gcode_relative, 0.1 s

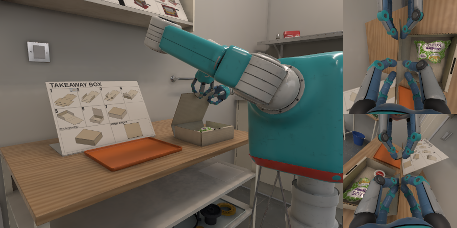R 511 -77 181, 12 96 -26, 96 -18 -23, 4, tips 0 -9 119, 9 0 119, 0 9 119, -11 0 120. L 492 -2 209, 49 -25 -83, -68 -71 -20, 24, tips 0 17 124, 18 0 123, 0 -20 123, -24 0 124. Base. Camera -219 758 275, 76 -63 -16, -64 -77 0

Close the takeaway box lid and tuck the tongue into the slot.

T1 G91 G1 X0.0 Y0.0 Z0.0 A0.0 B0.0 C0.0 S0.0
T2 G91 G1 X1.0 Y-0.1 Z-1.7 A0.0 B0.0 C0.0 S20.1
T2 M100 (thumb) 0.0 -0.1 -0.9
T2 M100 (index) -0.9 0.0 -1.3
T2 M100 (middle) 0.0 1.9 -1.5
T2 M100 (ring) 1.8 0.0 -1.4
